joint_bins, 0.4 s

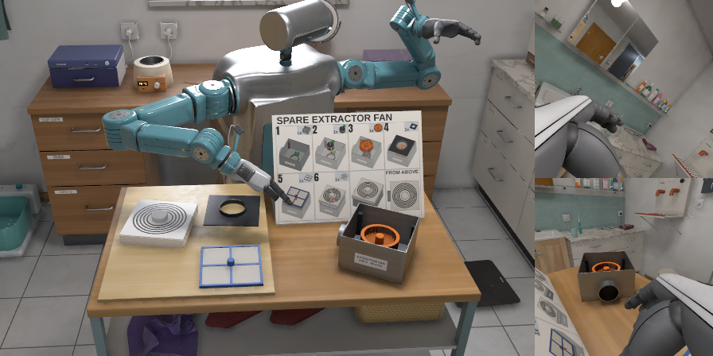R joints 93 81 -77 122 103 -43 39, 476 -222 1002, -10 63 -77, 98 18 2, 65, tips 15 -8 124, 15 100 126, 6 44 74. L joints 36 78 45 141 63 -92 128, 404 389 1309, 91 -41 -11, -41 -91 -5, 96, tips 15 12 123, 21 -106 124, 4 -106 125. Torso joints 223. Base. Camera 1605 -817 1818, -76 39 -52, 45 89 1

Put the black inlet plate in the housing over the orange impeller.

128 193 119 145 189 110 37 172 128 128 128 128 128 128 128 128 128 128 128 128 128 128 128 128 255 128 128 128 128 128 128 128 128 128 128 128 128 128
